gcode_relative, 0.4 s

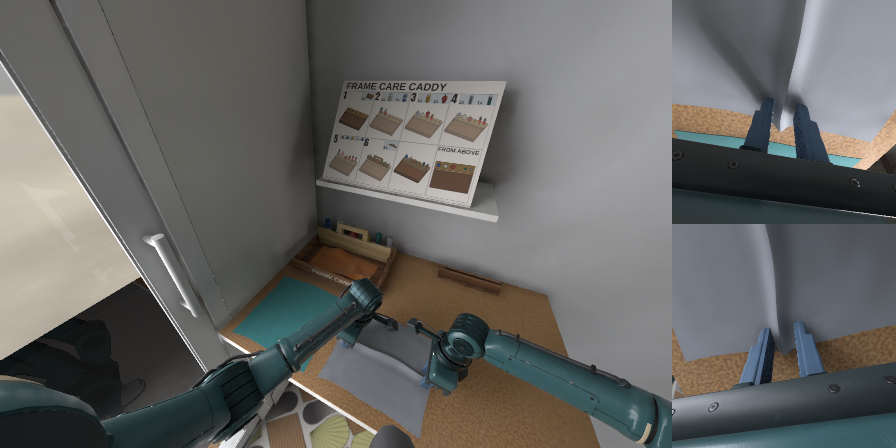R 412 -145 15, 4 16 -99, 96 -27 0, 23. L 468 59 15, 5 18 -98, -96 28 0, 23. Base. Head 12 33. Camera 115 19 628, 82 17 -54, 21 -98 0

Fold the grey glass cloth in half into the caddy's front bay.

T1 G91 G1 X-0.7 Y0.6 Z-0.5 A0.1 B-0.1 C0.1 S17.6
T2 G91 G1 X-0.7 Y-0.4 Z-0.5 A0.0 B0.0 C0.0 S17.7
